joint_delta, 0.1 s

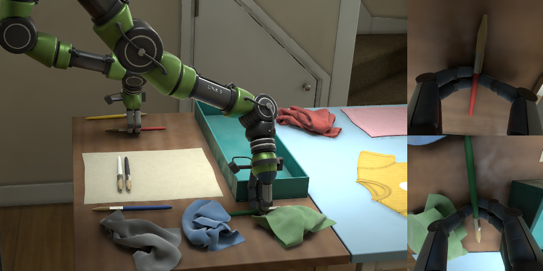R joints -6 31 34 -42 -73 -71, 604 -234 16, 0 0 -100, -5 100 0, 7, tips 0 -12 145, 12 12 146, -12 12 146. L joints 5 -15 90 -41 -77 -82, 336 313 -1, 0 0 -100, -5 100 0, 7, tips 0 13 128, 12 -11 130, -12 -11 130. Torso joints 737. Base. Camera 193 -1543 788, 18 90 -39, 98 -18 4

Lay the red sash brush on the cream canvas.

R501500507502495494493t500505498i500497499m500497499 L501498504501499497493t500498499i500503499m500502499 B500500500
